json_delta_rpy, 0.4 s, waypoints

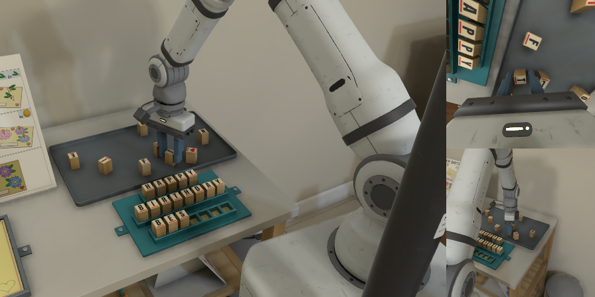R 565 177 33, -1 0 -100, 85 53 -1, 34. Base. Camera -284 480 670, 73 -38 -57, -43 -90 5

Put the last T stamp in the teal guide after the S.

{"arm": {"grip": 0.14}, "base": {"forward": -0.1, "left": 0.0, "turn_left": 0.0}}
